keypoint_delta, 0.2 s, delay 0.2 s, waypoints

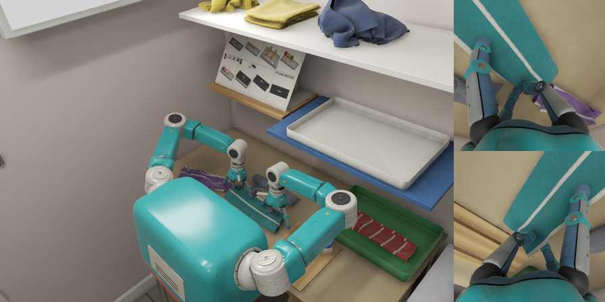R 100 1104 1042, -7 100 -6, 82 9 57, 0, tips 0 10 118, 83 0 119, 0 23 121, -76 0 122. L -47 1104 1208, -7 100 -5, -63 -8 -78, 0, tips 0 -10 117, 76 0 122, 0 -23 121, -76 0 122. Base. Camera 1153, -5 59 80, 100 8 0

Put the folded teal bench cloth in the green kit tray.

R497494497507501506507500507t500507495i501500499m500483493r501500500 L499494499502500502502500502t500494495i499500500m500517492r501500500 B501500500
